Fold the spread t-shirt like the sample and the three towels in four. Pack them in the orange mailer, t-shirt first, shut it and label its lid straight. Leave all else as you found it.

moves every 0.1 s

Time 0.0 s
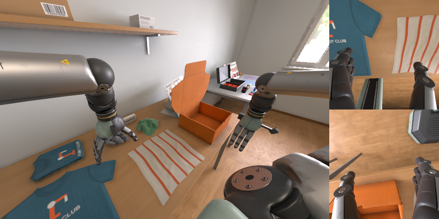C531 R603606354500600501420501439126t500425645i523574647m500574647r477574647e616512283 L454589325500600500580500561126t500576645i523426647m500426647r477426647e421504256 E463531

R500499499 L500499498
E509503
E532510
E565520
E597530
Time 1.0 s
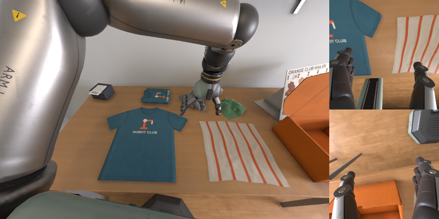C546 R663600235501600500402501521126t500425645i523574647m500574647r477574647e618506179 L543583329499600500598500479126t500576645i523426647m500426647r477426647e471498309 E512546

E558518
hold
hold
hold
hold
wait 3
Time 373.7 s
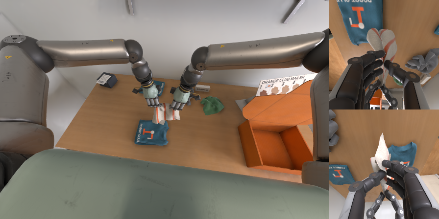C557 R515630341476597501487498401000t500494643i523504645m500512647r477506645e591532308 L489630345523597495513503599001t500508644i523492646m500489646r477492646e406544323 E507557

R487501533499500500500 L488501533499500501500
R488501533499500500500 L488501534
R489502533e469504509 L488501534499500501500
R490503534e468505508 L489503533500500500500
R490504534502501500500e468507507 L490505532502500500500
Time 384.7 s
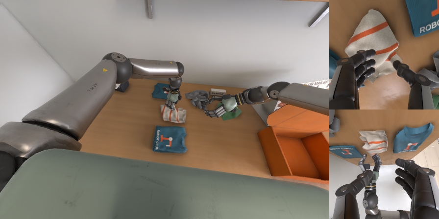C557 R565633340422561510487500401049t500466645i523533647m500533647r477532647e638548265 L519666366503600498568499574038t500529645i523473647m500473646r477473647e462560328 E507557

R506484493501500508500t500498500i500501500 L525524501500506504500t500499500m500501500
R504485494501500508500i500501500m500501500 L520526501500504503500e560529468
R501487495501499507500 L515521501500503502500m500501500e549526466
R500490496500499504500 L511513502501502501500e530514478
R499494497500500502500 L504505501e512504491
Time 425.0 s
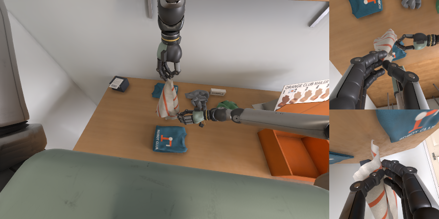C557 R527651335412544518471481406000t500492645i523505647m500508647r477505646e629570276 L505583349500600500588500452000t500505643i523497645m500489647r477496645e441491309 E507557

R519489496496491501500t500496500i500505500m500501499r500505500 L496490500500490500500
R518487496501494500500t500499499i500502500m500499499r500501500 L496489500500486500500
R517486497504496500500t500496500i500505500m500503500r500504500 L496489500500484500500
R518486499505497500500t500499500i500502500m500501500r500502500e507487493 L496489500500483500500
R518487500505498499500t500495500i500505500m500504500r500505500 L497489500500483500500
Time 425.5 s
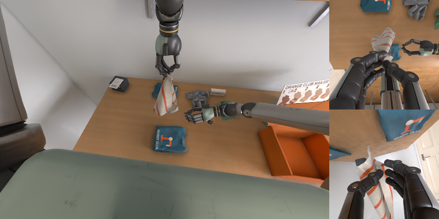C557 R537644334411544511480484403002t500489645i523510647m500509647r477509646e633563273 L504577350500600500598500478000t500505643i523497645m500489647r477496645e440490309 E507557

R517486502505498499500t500498500i500501500m500501500r500502500 L496489501500484500500
R517486502505498499500t500495500i500504500m500505500r500505500 L496490501500484500500
R516487502505497499500t500498500i500501500m500502500r500501500 L496491500500483500500
R514488501505497499500t500495500i500505500m500505500r500504500 L497492499500483500500e503498499
R513490501504498500500t500498500i500502500m500501500r500501500 L497494499500484500500e504496497
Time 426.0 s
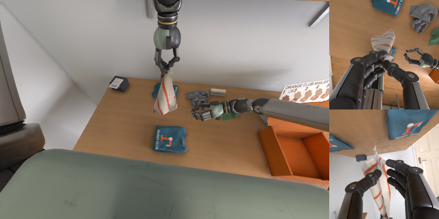C557 R546638335411544512483493402010t500485645i523513647m500513647r477513646e636557268 L503573350500600500600500507000t500505643i523497645m500489647r477496645e439489308 E507557

R511492501504498500500t500496500i500505500m500504500r500505500 L498495499500484500500e504498498
R509493500503498499500t500493500i500507500m500507500r500507500 L498497499500484500500e503501501
R507494500502499499500t500490500i500510500m500510500r500510500 L498498499500483500500e503499500
R507495499t500499500i500501500m500501500r500501500 L498498499500483500500e504497498
R507495499t500498500i500501500m500501500r500501500 L499498499500484500500
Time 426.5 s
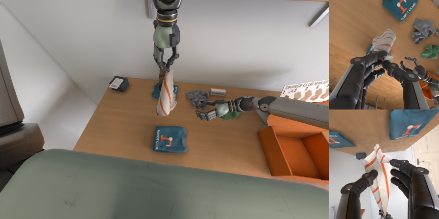C557 R551635335411544512486497401027t500477645i523522647m500521647r477521646e638555265 L502571350500600500593500537000t500505643i523497645m500489647r477496645e440488306 E507557

R507495499t500497500i500503500m500503500r500503500 L499498498500484500500
R506496499501499500500t500493500i500507500m500507500r500507500 L499499499500484500500
R506496499t500499500i500501500m500501500r500501500 L498499499500484500500e502500499
R506496499t500497500i500502500m500502500r500502500 L498498499500483500500
R505496499i500501500m500501500r500501500 L499498498500483500500
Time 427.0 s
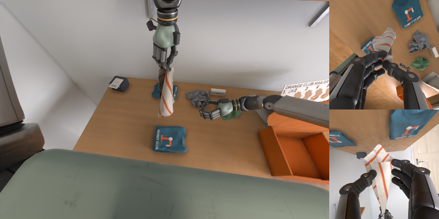C557 R556632335411544511486498401032t500474645i523524647m500524647r477524646e639554263 L502571350499600500574500567000t500505643i523497645m500489647r477496645e440488307 E507557

R505496499t500496500i500504500m500504500r500504500 L499499498500484499500e502499500
R505496499m500504500r500504500 L498499499500484499500e503496497
R504496499501500500500 L498498499500483500500
R503497499m500501500r500501500 L499499499500483500500
R503497499t500499500i500501500m500501500r500501500 L499499499500484500500
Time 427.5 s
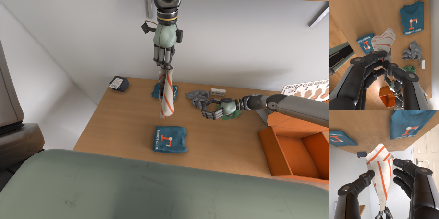C557 R559631336411544512486499401039t500471645i523528647m500528647r477528647e639553262 L502570351500600500553500585000t500505643i523497645m500489647r477496645e440488307 E507557

R503497499 L498499499500484500500e503500500
R502498499 L498499499500484500500e504496496
R501498498501499500500t500499500i500501500m500501500r500501500 L499499498500484500500
R501498498 L499499498500485500500
L498499499500487500500
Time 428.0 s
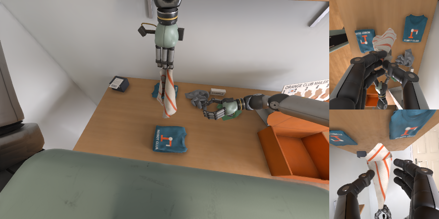C557 R560630335411543511487500401041t500470645i523529647m500529647r477529647e640553261 L502570351500600500525500597000t500505643i523497645m500489647r477496645e440488306 E507557

L498500499500489500500
R499499500 L499500499500492500500
hold
hold
L498499498
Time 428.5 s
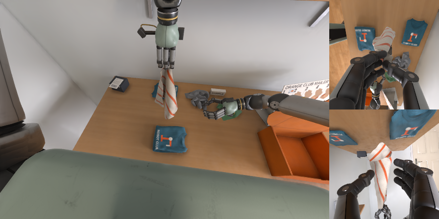C557 R560631335411543511487500401041t500470645i523529647m500529647r477529647e640553261 L502571351500600500513500599000t500505643i523497645m500489647r477496645e440489307 E507557

hold
hold
hold
hold
hold
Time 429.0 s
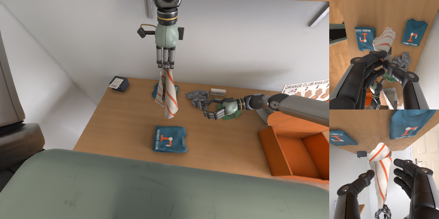C557 R560630335411543511487500401041t500470645i523529647m500529647r477529647e640553261 L502570351500600500513500599000t500505643i523497645m500489647r477496645e440489307 E507557

hold
hold
hold
hold
hold
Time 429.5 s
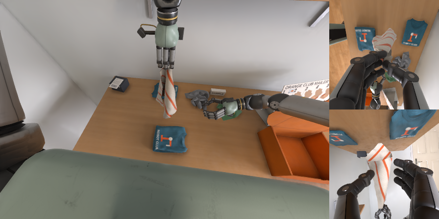C557 R560630335411543511487500401041t500470645i523529647m500529647r477529647e640553261 L502570351500600500513500599000t500505643i523497645m500489647r477496645e440489307 E507557

hold
hold
hold
hold
hold
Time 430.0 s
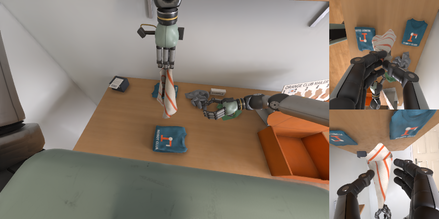C557 R560630335411543511487500401041t500470645i523529647m500529647r477529647e640553261 L502570351500600500513500599000t500505643i523497645m500489647r477496645e440489307 E507557

hold
hold
hold
hold
hold
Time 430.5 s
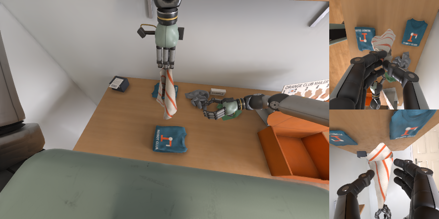C557 R560630335411543511487500401041t500470645i523529647m500529647r477529647e640553261 L502570351500600500513500599000t500505643i523497645m500489647r477496645e440489307 E507557

hold
hold
hold
hold
hold
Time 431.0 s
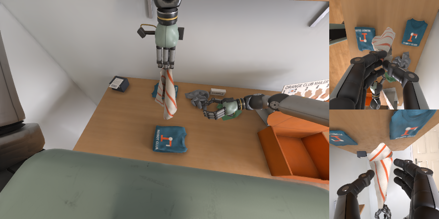C557 R560630335411543511487500401041t500470645i523529647m500529647r477529647e640553261 L502570351500600500513500599000t500505643i523497645m500489647r477496645e440489307 E507557

hold
hold
hold
hold
hold
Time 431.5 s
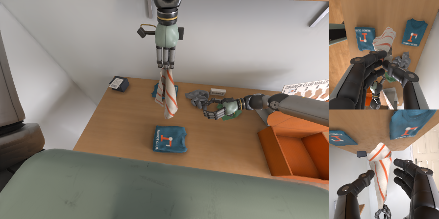C557 R560630335411543511487500401041t500470645i523529647m500529647r477529647e640553261 L502570351500600500513500599000t500505643i523497645m500489647r477496645e440489307 E507557

hold
hold
hold
hold
hold
